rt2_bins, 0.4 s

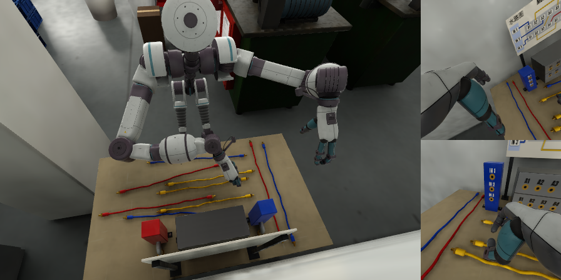R 675 158 61, 1 49 -87, 100 -2 0, 8, tips 25 37 131, 27 76 132, 8 54 91. L 737 384 416, 0 0 -100, -100 0 0, 119, tips 22 14 152, 30 -130 154, 6 -130 154. Base. Camera 1073 -98 1069, -54 13 -83, 19 98 3

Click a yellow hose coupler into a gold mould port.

0 128 129 119 129 128 128 221 128 129 129 128 128 128 128 128 128 128 128 128 128 128 128 0 128 128 128 128 128 128 128 128 128 128 128 128
